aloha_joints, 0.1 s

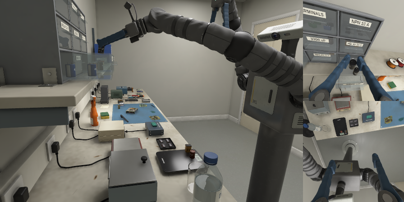R joints 163 17 -113 71 -92 157 157, 327 -94 628, 0 0 -100, 18 -98 0, 124. L joints 117 1 -99 36 -127 61 32, 869 52 547, 93 -1 -37, 1 -100 5, 23. Camera 677 821 485, -3 -97 -24, -100 2 2
[2.047, 0.018, -1.724, 0.629, -2.217, 1.073, 0.554, 0.19, 2.853, 0.302, -1.965, 1.245, -1.609, 2.735, 2.747, 1.00]

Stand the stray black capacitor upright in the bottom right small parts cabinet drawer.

[1.973, -0.035, -1.715, 0.511, -2.217, 0.988, 0.544, 0.12, 2.852, 0.302, -1.964, 1.245, -1.608, 2.735, 2.748, 1.00]
